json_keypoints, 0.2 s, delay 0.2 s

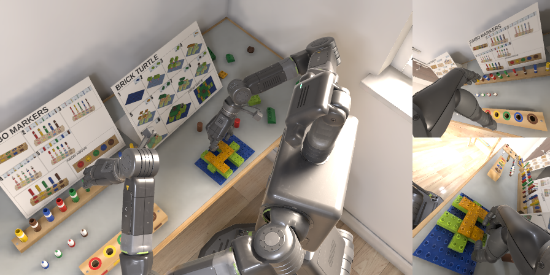R 264 -256 41, -7 -1 -100, 43 90 -3, 23, tips 17 20 106, 17 73 108, 7 43 73, -10 40 64, -22 39 58. L 470 135 335, 0 0 -100, -100 0 0, 96, tips 15 12 123, 21 -106 124, 4 -106 125, -13 -107 122, -28 -104 102. Base. Camera 92 596 1455, 14 -51 -85, -95 -32 4
{"right": {"points": [271.9, -255.6, 160.4, 254.9, -275.7, 41.4, 273.2, -237.1, 40.0], "thumb": [16.6, 20.4, 106.0], "index": [16.9, 73.1, 107.7], "middle": [6.5, 43.3, 73.1], "ring": [-10.0, 40.1, 64.0], "little": [-21.6, 39.0, 58.2]}, "left": {"points": [470.0, 135.2, 455.4, 411.7, 135.2, 335.5, 527.7, 135.2, 335.2], "thumb": [15.1, 12.0, 123.1], "index": [21.1, -105.7, 124.2], "middle": [4.0, -106.2, 125.3], "ring": [-12.5, -106.9, 121.5], "little": [-28.1, -104.4, 102.2]}, "base": [0.0, 0.0, 0.000]}

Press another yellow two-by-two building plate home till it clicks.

{"right": {"points": [271.6, -255.8, 158.6, 258.6, -267.8, 39.2, 269.1, -245.5, 38.4], "thumb": [17.6, 31.8, 106.0], "index": [17.9, 60.1, 107.7], "middle": [6.6, 43.4, 73.5], "ring": [-10.0, 40.1, 65.6], "little": [-20.6, 38.9, 59.9]}, "left": {"points": [469.9, 135.3, 455.3, 411.7, 135.2, 335.4, 527.7, 135.2, 335.3]}}
